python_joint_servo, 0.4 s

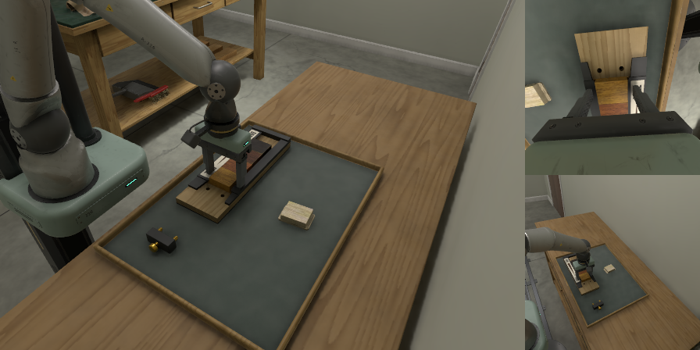R joints -1 14 23 117 -7 50 -63, 437 151 48, 0 0 -100, -100 0 0, 73. Torso joints 421. Camera 815 -337 578, -38 66 -65, 85 52 3
arm.servo_j([-0.016, 0.247, 0.394, 2.036, -0.120, 0.877, -1.096])
arm.gripper.move(0.073)
torso.move(0.421)

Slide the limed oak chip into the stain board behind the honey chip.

arm.servo_j([-0.009, 0.264, 0.392, 1.951, -0.119, 0.948, -1.121])
